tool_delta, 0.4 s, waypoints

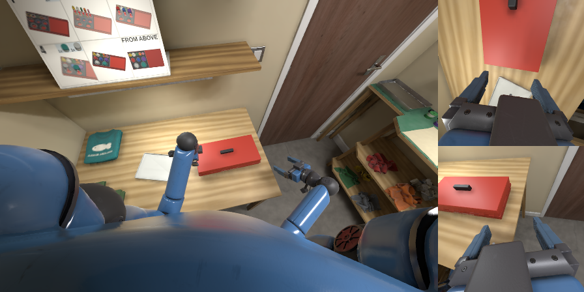R 343 724 313, -44 58 69, 85 0 53, 93. L -125 689 348, -2 97 23, 11 24 -97, 94. Base. Camera 851, 0 86 51, 100 0 0

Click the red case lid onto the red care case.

R500500500500500500500 L430515497506500504500 B500500500
